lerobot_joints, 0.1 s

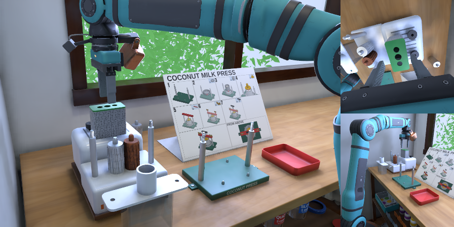R joints -30 10 77 0 93 120, 662 346 1067, 0 -1 -100, 100 1 0, 62. Camera -53 550 1265, 83 -46 -32, -48 -88 2
{"j1.pos": -30.1, "j2.pos": 9.8, "j3.pos": 77.0, "j4.pos": -0.3, "j5.pos": 93.2, "j6.pos": 119.5, "grip.pos": 56}

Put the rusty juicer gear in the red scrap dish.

{"j1.pos": -31.2, "j2.pos": 6.2, "j3.pos": 80.9, "j4.pos": -0.3, "j5.pos": 92.9, "j6.pos": 120.7, "grip.pos": 56}
